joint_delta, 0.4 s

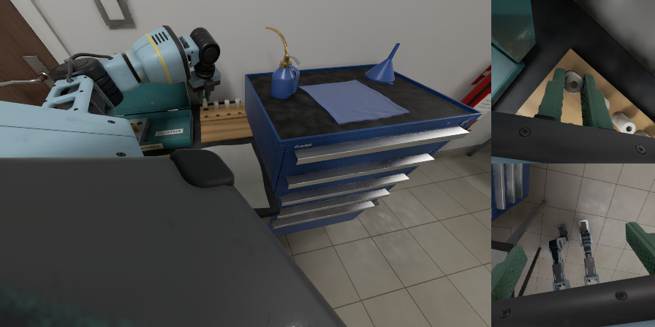R joints 154 21 -84 73 -63 115 -120, 499 -117 346, 1 0 -100, 0 -100 0, 110. L joints 89 89 -52 91 67 -97 93, 410 683 66, -2 38 -92, 100 7 0, 19. Torso joints 357. Base. Head 54 49. Camera 177 64 395, 38 54 -75, 81 -58 0

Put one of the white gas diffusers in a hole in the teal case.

L516546527574533472457495 B500500500
